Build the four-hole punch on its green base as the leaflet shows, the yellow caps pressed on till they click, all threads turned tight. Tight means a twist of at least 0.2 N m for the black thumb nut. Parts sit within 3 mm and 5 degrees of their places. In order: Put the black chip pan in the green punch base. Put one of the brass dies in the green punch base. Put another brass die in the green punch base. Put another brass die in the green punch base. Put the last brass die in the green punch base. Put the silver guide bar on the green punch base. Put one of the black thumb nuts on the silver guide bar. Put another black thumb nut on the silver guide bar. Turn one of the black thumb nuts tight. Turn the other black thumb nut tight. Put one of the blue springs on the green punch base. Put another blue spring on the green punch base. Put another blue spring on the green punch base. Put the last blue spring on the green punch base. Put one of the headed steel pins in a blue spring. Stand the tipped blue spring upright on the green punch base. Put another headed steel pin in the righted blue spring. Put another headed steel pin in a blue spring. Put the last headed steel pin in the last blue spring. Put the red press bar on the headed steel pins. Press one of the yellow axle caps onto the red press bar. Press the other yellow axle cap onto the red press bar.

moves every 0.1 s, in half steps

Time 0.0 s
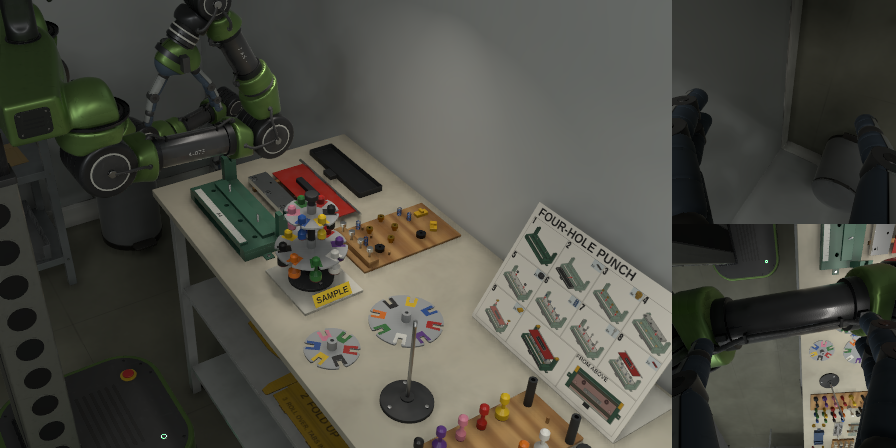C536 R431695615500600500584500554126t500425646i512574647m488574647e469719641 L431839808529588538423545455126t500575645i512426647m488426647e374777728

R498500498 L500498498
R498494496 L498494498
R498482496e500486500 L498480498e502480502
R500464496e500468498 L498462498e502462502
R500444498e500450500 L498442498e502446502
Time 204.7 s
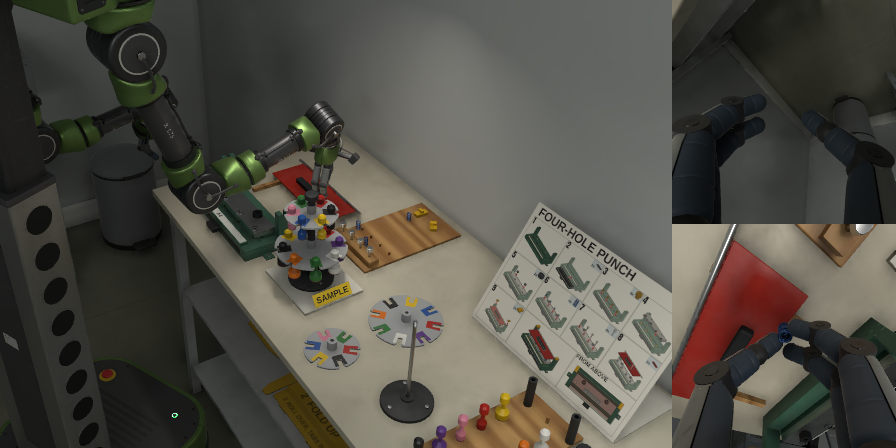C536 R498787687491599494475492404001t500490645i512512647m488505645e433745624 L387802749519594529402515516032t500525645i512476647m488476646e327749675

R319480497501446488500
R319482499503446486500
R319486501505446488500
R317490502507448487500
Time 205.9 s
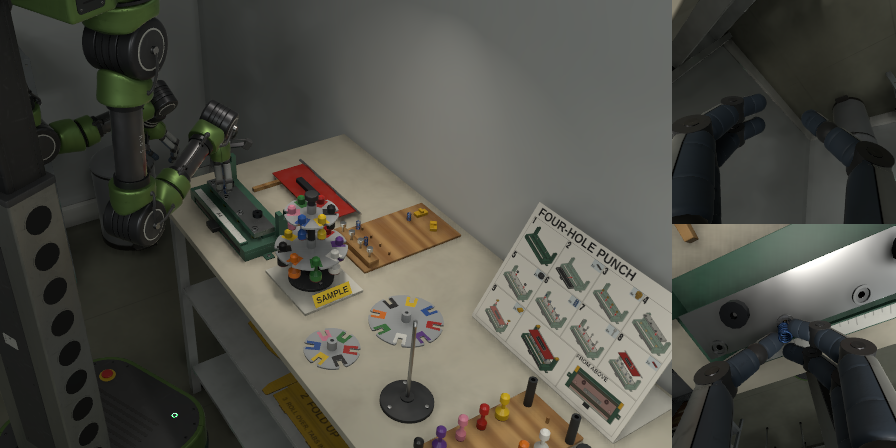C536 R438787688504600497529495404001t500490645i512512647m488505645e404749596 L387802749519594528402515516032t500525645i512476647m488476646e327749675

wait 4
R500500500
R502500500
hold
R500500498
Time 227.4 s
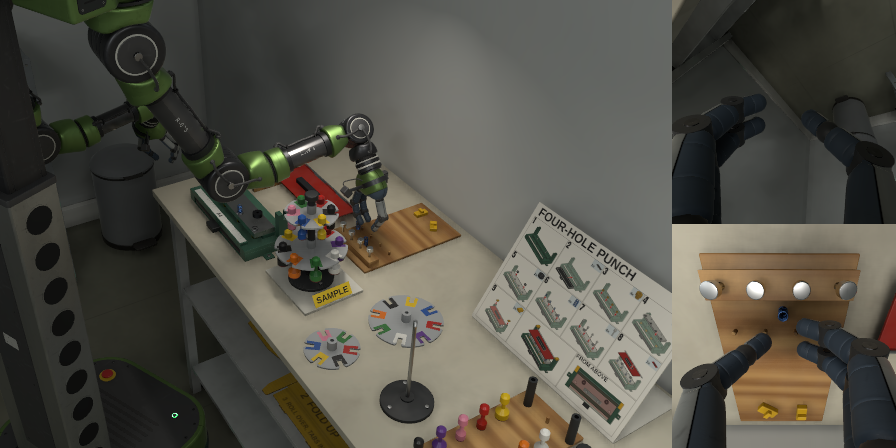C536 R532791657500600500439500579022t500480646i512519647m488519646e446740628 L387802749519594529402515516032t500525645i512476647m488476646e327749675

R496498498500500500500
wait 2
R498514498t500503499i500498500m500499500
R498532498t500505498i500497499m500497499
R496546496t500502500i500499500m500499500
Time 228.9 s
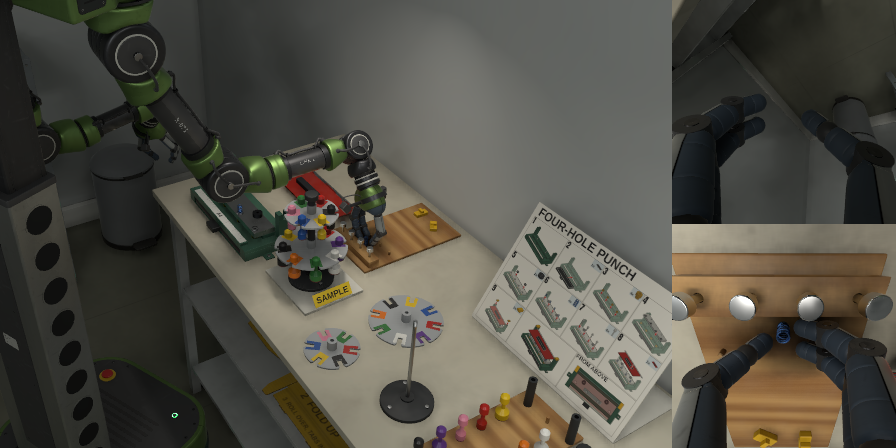C536 R531802657500600500439500579019t500481646i512517646m488518646e446740628 L387802749519594529402515516032t500525645i512476647m488476646e327749675

Rt500505500m500496500 Li500495500m500495500
Rt500505500i500495500m500496500 Lt500505500
Rt500505500i500495500m500496500
Rt500505500i500495500m500496500
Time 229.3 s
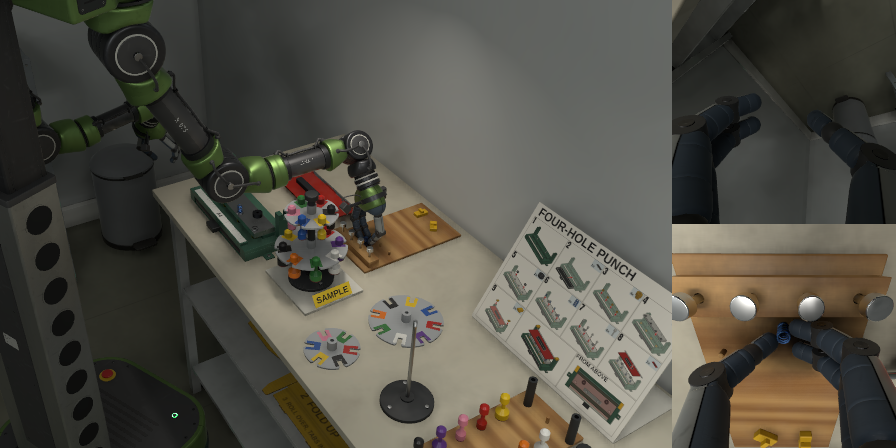C536 R531802657500600500439500579009t500487646i512512647m488514646e446740628 L387802749519594529402515516042t500530645i512471647m488471646e327749675

Rt500505500i500495500m500496500
Rt500500499i500500499m500496500
Rt500499499i500500499m500496500
Rm500496500
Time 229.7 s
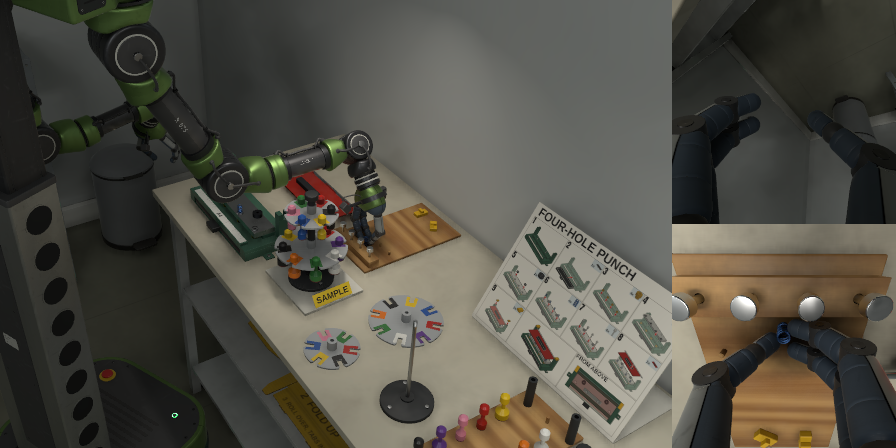C536 R531802657500600500439500579006t500488646i512512647m488510646e446740628 L387802749519594529402515516042t500530645i512471647m488471646e327749675

Rm500495500
Rt500501500m500500499
Rt500504499i500497499m500499499
hold
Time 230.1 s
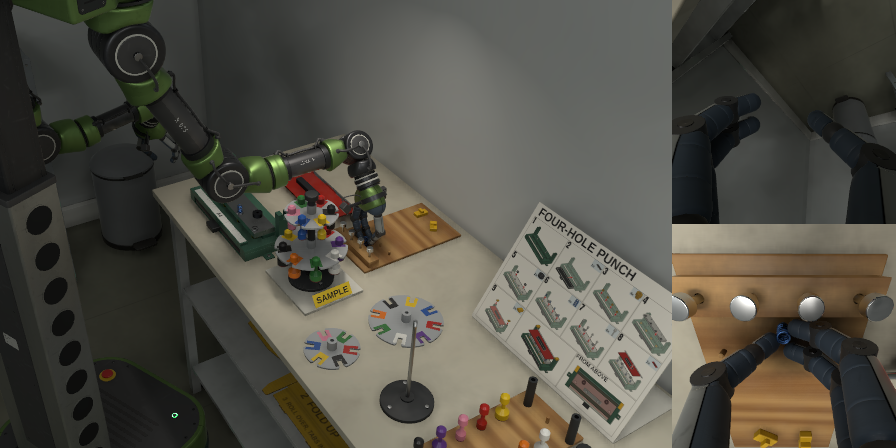C536 R531802657500600500439500579004t500488645i512512646m488506646e446740628 L387802749519594529402515516042t500530645i512471647m488471646e327749675

hold
Ri500496499m500499500
hold
hold
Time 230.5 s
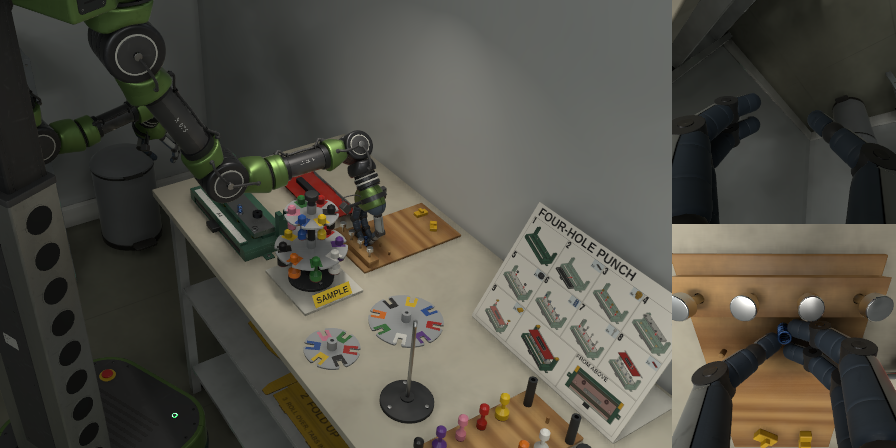C536 R531802657500600500439500579003t500489645i512512647m488506646e446740628 L387802749519594529402515516042t500530645i512471647m488471646e327749675

R498492500t500503499m500499500
R498484500
R498470500
R496454502502500498500 L500498504500498498500
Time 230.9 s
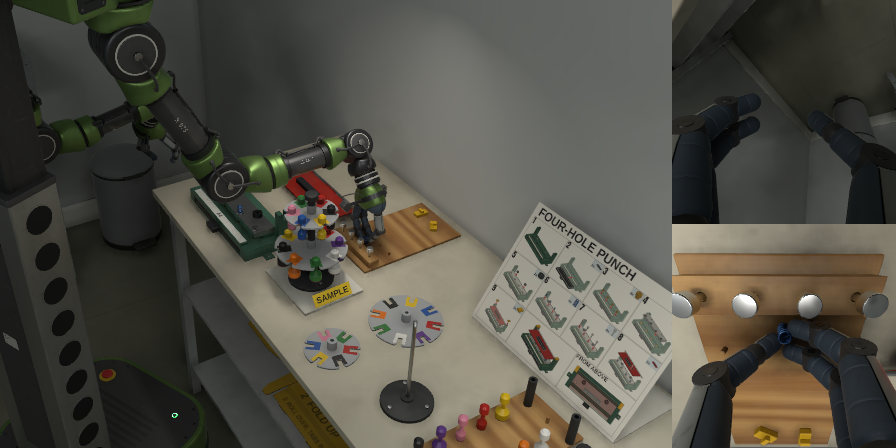C536 R531801657500600500439500579002t500490645i512512647m488505646e446740628 L387802749519594529402515516042t500530645i512471647m488471646e327749675

R495430514509504489500 L508490525501484490500
R490408529518506478500 L523478552500468478500
R484388544526506470500 L546470586499446466500
R474376552529504467500i500495498 L566466613496430458500
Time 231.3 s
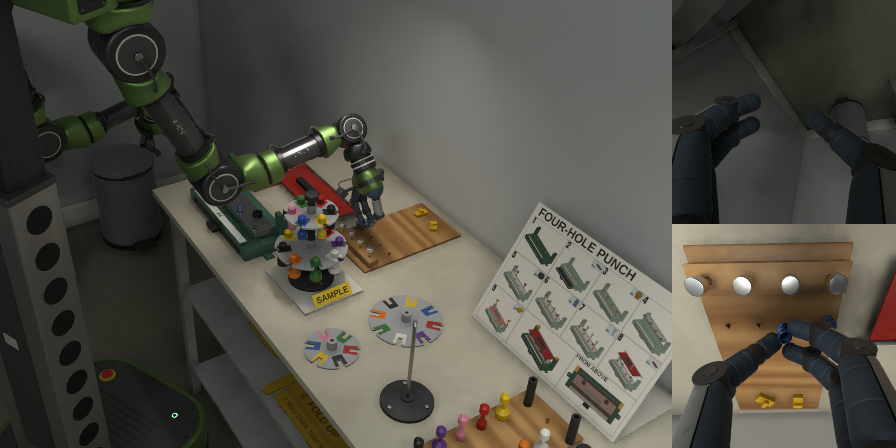C536 R531789660509599507441499580002t500490645i512512647m488505646e442742626 L390800755523592531403524503042t500530645i512471647m488471646e330748679

R465370557531500467500 L581466630494418456500
R459370558531496469500 L588464637488412459500
R451372556534494471500 L592456635483408463500
R449374557536492475500 L590446633475406466500
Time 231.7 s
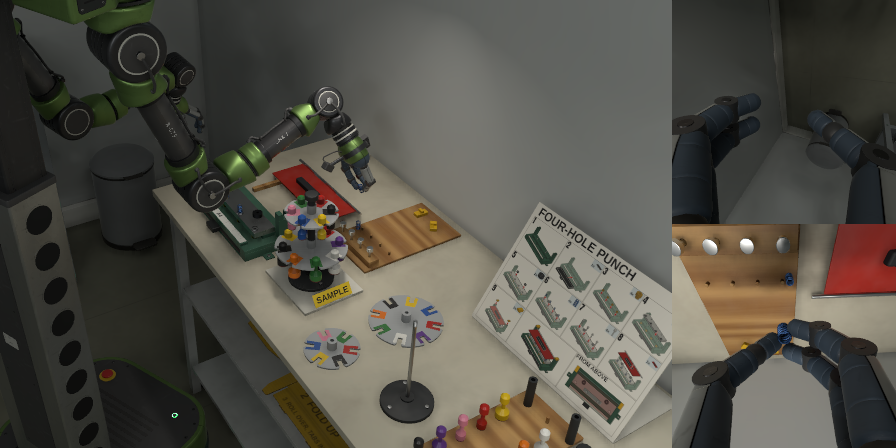C536 R526769670525594523440496580002t500490645i512512647m488505646e434745624 L404795776527588539419543460042t500530645i512471647m488471646e344741697

R446374555540492478500 L587430625467404471500
R450376552545492482500 L578418614462406475500
R456390546543494486500 L560412593462420481500
R465410535537496491500 L540418571467438487500
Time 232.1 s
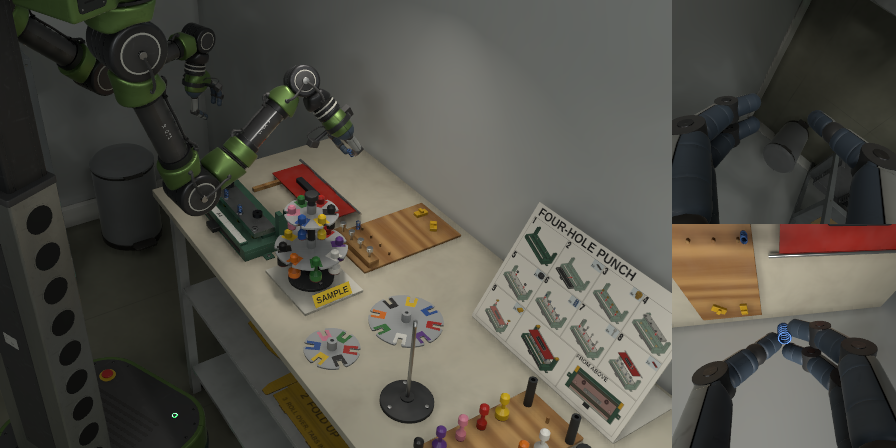C536 R519750679534583544436486575002t500490645i512512647m488505646e430746622 L417784794521591535456541420042t500530645i512471647m488471646e359721721

R478440522526498494500 L520440542477462492500
L508464521488480495500
R494486503 L501484506
hold
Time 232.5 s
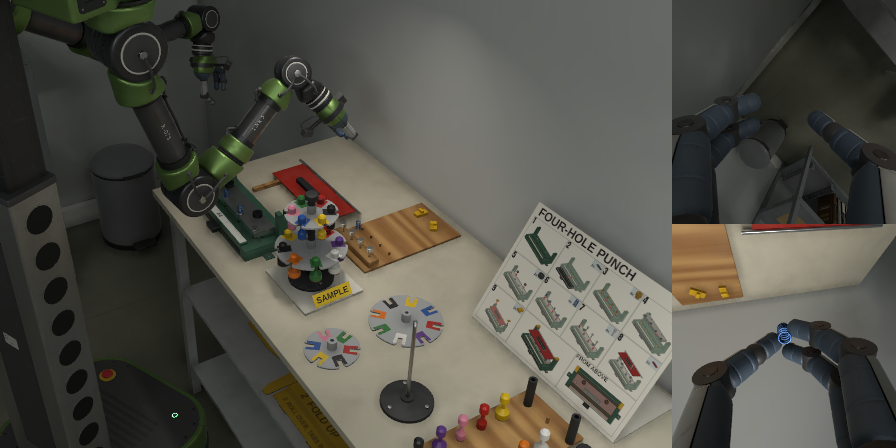C536 R516742682536577553435480573002t500490645i512512647m488505646e429746622 L420777800519594529472533410042t500530645i512471647m488471646e363709730

hold
hold
B500499499
B497491493
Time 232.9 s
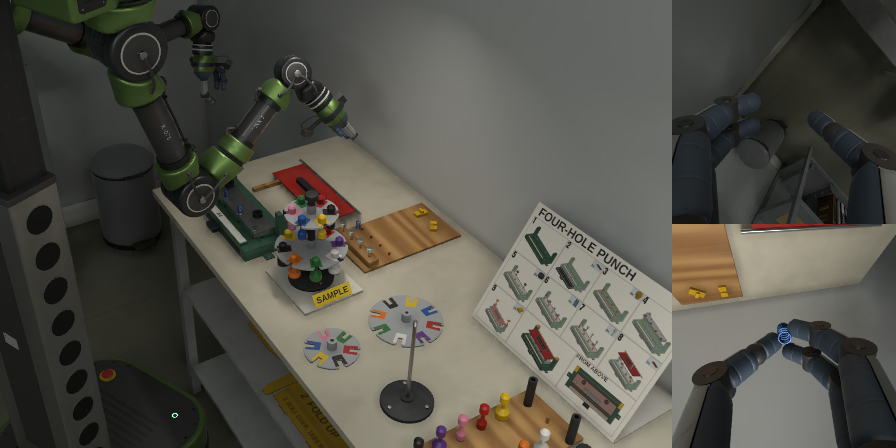C536 R516742682536577553435480573002t500490645i512512647m488505646e429746622 L420777800519594529472533410042t500530645i512471647m488471646e363709730

B492477482
B485462469
R509502485502500502500 B481452461
B480449458
